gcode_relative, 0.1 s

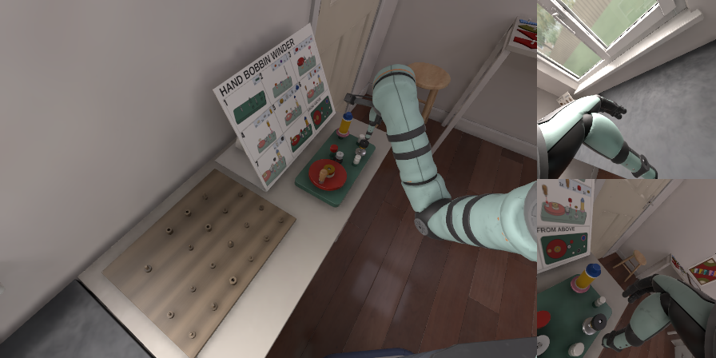R 68 -658 132, 0 0 -100, -58 -81 0, 60, tips 12 3 105, 20 75 106, 5 75 105. L 538 159 318, 0 0 -100, -100 0 0, 81, tips 13 10 103, 18 -89 104, 3 -90 105. Base. Camera 402 -136 612, -7 -60 -79, -100 8 3

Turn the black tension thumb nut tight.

T1 G91 G1 X-1.7 Y-0.5 Z3.4 A0.0 B0.1 C4.4 S60.1
T2 G91 G1 X-0.5 Y0.2 Z0.2
